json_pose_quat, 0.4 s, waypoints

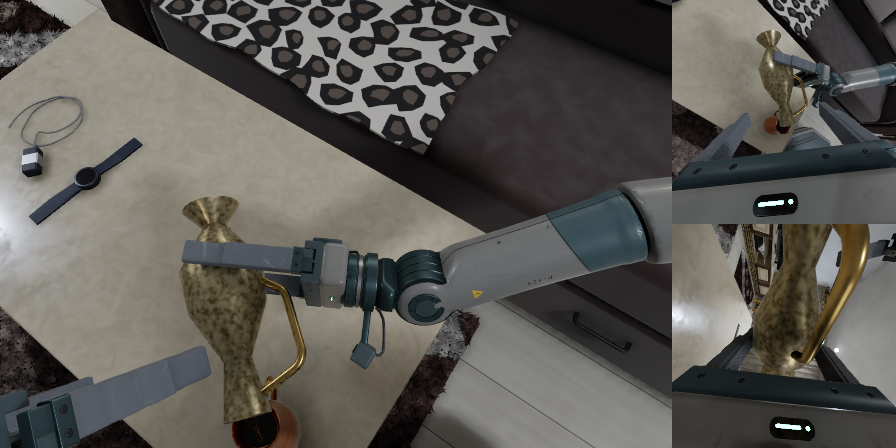R 578 354 697, 26 97 4, -10 -1 99, 100. L 435 393 808, 35 -47 -81, -5 -88 48, 128. Camera 349 226 1206, 45 -6 -89, -17 -99 -2
{"right": {"position": [0.578, 0.354, 0.697], "rotation": [0.128, 0.057, 0.691, 0.710], "gripper": 0.100}, "left": {"position": [0.435, 0.393, 0.808], "rotation": [0.249, 0.952, 0.021, 0.179], "gripper": 0.128}}

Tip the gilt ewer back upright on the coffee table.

{"right": {"position": [0.581, 0.354, 0.665], "rotation": [0.061, 0.124, 0.706, 0.694], "gripper": 0.090}}
